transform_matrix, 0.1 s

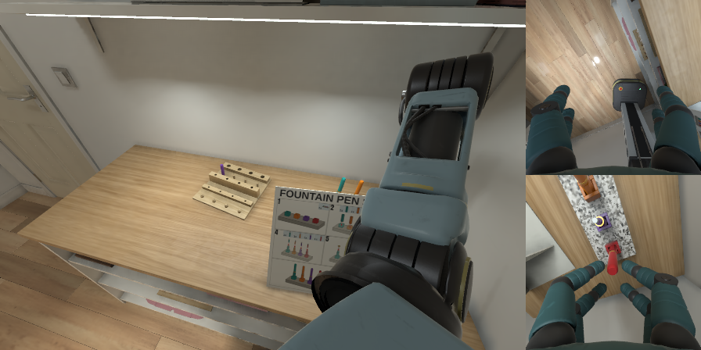R 101 -738 143, 0 0 -100, 17 -99 0, 22, tips 19 -19 131, 19 19 131, -19 18 131, -19 -18 132. L 509 213 340, 0 0 -100, 0 -100 0, 112, tips 19 66 131, 19 -66 131, -19 -66 131, -19 66 131. Base. Head -46 41. Camera 112 -62 634, 52 -54 -66, -72 -70 0
right matrix: 0.986 0.167 0.003 0.101 0.167 -0.986 0.003 -0.738 0.003 -0.002 -1.000 0.143; gripper: 0.022; thumb: 0.019 -0.019 0.131; index: 0.019 0.019 0.131; middle: -0.019 0.018 0.131; ring: -0.019 -0.018 0.132
left matrix: 1.000 0.000 -0.002 0.509 0.000 -1.000 0.001 0.213 -0.002 -0.001 -1.000 0.340; gripper: 0.112; thumb: 0.019 0.066 0.131; index: 0.019 -0.066 0.131; middle: -0.019 -0.066 0.131; ring: -0.019 0.066 0.131
base: 0.000 0.000 0.000
head: -0.799 0.721

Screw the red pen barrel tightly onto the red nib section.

right matrix: 0.742 0.671 0.000 0.106 0.671 -0.742 0.005 -0.747 0.003 -0.003 -1.000 0.150; gripper: 0.021
left matrix: 1.000 0.000 -0.003 0.509 0.000 -1.000 0.000 0.213 -0.003 0.000 -1.000 0.341
head: -0.797 0.721
